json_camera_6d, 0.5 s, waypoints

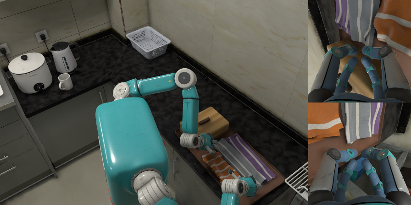R 459 382 1280, 67 18 72, 74 -14 -66, 15, tips 0 -14 122, 13 0 122, 0 14 122, -15 0 122. L 304 211 1468, 65 15 75, 3 97 -23, 15, tips 0 15 123, 13 0 122, 0 -14 122, -14 0 122. Base. Camera 1259, -7 -72 -69
{"right": {"position": [0.459, 0.382, 1.280], "rotation": [0.014, -0.973, 0.229, 0.741, -0.144, -0.656], "gripper": 0.015, "thumb": [0.000, -0.014, 0.122], "index": [0.013, 0.000, 0.122], "middle": [0.000, 0.014, 0.122], "ring": [-0.015, 0.000, 0.122]}, "left": {"position": [0.304, 0.211, 1.468], "rotation": [0.761, -0.172, -0.626, 0.032, 0.973, -0.228], "gripper": 0.015, "thumb": [0.000, 0.015, 0.123], "index": [0.013, 0.000, 0.122], "middle": [0.000, -0.014, 0.122], "ring": [-0.014, 0.000, 0.122]}, "base": [0.000, 0.000, 0.000]}

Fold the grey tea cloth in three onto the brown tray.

{"right": {"position": [0.429, 0.353, 1.223], "rotation": [0.015, -0.973, 0.229, 0.741, -0.142, -0.656], "gripper": 0.020, "thumb": [0.000, -0.017, 0.123], "index": [0.017, 0.000, 0.123], "middle": [0.000, 0.017, 0.123], "ring": [-0.017, 0.000, 0.123]}, "left": {"position": [0.275, 0.183, 1.409], "rotation": [0.762, -0.172, -0.625, 0.032, 0.973, -0.229], "gripper": 0.020, "thumb": [0.000, 0.017, 0.124], "index": [0.016, 0.000, 0.124], "middle": [0.000, -0.017, 0.123], "ring": [-0.017, 0.000, 0.123]}, "base": [0.000, 0.000, 0.000]}
